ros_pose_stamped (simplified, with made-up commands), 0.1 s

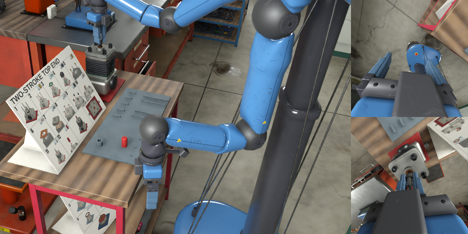R 635 -395 1041, 0 0 -100, 53 85 0, 20. L 347 347 940, 0 0 -100, 17 -99 0, 94. Base. Camera 309 1145 1775, -1 -81 -58, -100 -4 8
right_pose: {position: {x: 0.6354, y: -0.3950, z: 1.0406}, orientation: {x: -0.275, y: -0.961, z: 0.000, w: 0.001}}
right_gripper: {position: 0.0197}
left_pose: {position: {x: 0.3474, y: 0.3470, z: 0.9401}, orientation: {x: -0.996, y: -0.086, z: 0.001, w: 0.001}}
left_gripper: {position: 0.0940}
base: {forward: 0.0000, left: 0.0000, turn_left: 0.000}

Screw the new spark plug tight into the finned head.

right_pose: {position: {x: 0.6357, y: -0.3940, z: 1.0323}, orientation: {x: -0.275, y: -0.961, z: 0.000, w: 0.001}}
right_gripper: {position: 0.0001}
left_pose: {position: {x: 0.3475, y: 0.3470, z: 0.9401}, orientation: {x: -0.996, y: -0.086, z: 0.001, w: 0.000}}
base: {forward: 0.0000, left: 0.0001, turn_left: 0.000}
